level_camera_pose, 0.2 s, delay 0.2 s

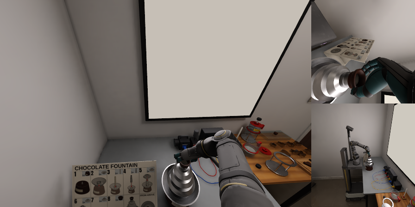R 137 463 299, 2 95 33, -100 1 3, 47, tips 13 9 105, 18 69 105, 3 69 105. Base. Camera 783, 0 47 88, 100 0 0
R534616325502595533400501503047t500500500i500500500m500500500 B500500500

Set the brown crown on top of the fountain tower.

R534616325502595533400501503034t499505499i499496499m500498499
